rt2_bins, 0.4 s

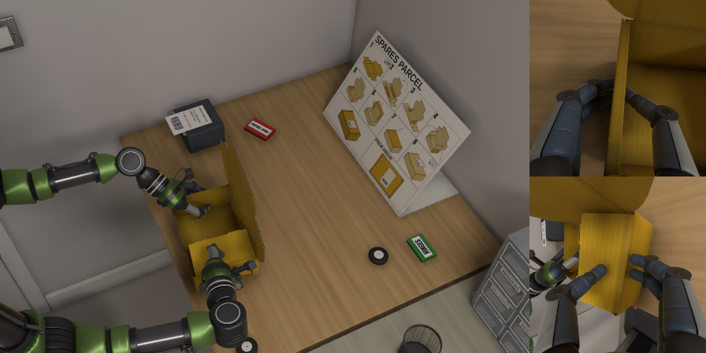R 587 -124 848, 35 63 -70, 16 -77 -61, 30, tips 0 -24 144, 12 24 146, -12 23 145. L 621 104 783, 70 -5 -71, -7 -100 0, 4, tips 0 10 143, 12 -11 145, -12 -12 145. Base. Camera 354 -854 2121, 26 57 -78, 91 -42 0

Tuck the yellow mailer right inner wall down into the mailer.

0 131 133 120 97 128 115 179 128 115 132 128 135 130 128 137 130 128 128 128 128 128 128 255 128 128 128 128 128 128 128 128 128 128 128 128
